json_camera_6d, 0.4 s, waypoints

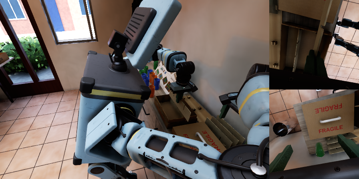R 368 138 475, 3 82 57, -21 -55 81, 110. L 263 66 775, 3 83 56, -98 13 -14, 2. Base. Camera 689, -3 -83 -56
{"right": {"position": [0.368, 0.138, 0.475], "rotation": [-0.978, 0.145, -0.151, -0.207, -0.550, 0.810], "gripper": 0.110}, "left": {"position": [0.263, 0.066, 0.775], "rotation": [0.187, 0.542, -0.820, -0.982, 0.131, -0.138], "gripper": 0.002}, "base": [0.000, 0.000, 0.000]}

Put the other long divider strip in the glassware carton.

{"right": {"position": [0.378, 0.142, 0.495], "rotation": [-0.937, 0.223, -0.270, -0.349, -0.523, 0.777], "gripper": 0.047}, "left": {"position": [0.254, 0.061, 0.820], "rotation": [0.189, 0.541, -0.820, -0.981, 0.133, -0.138], "gripper": 0.000}, "base": [0.000, 0.000, 0.000]}
